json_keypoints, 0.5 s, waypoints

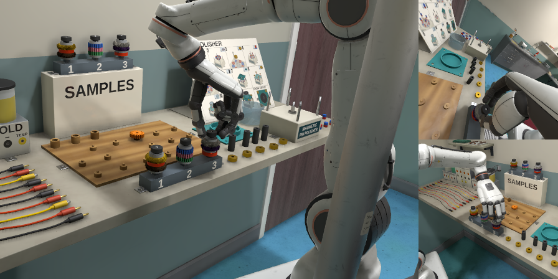R 502 26 98, -1 0 -100, -9 -100 0, 31, tips 22 40 176, 33 92 178, 8 92 178, -14 57 94, -31 56 84. Base. Camera -360 558 463, 80 -49 -36, -49 -87 10
{"arm": {"points": [502.9, 25.4, 217.7, 503.9, 51.1, 97.7, 499.3, 0.7, 97.6], "thumb": [21.5, 40.3, 176.3], "index": [33.5, 92.2, 178.0], "middle": [8.4, 92.2, 177.8], "ring": [-14.1, 57.4, 93.5], "little": [-30.8, 56.0, 84.0]}, "base": [0.0, 0.0, 0.000]}

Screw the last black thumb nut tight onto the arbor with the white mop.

{"arm": {"points": [501.6, 25.1, 217.5, 480.3, 39.6, 97.6, 521.1, 9.9, 97.4], "thumb": [21.7, 39.9, 176.1], "middle": [8.4, 92.2, 177.7], "little": [-30.4, 56.0, 84.4]}}
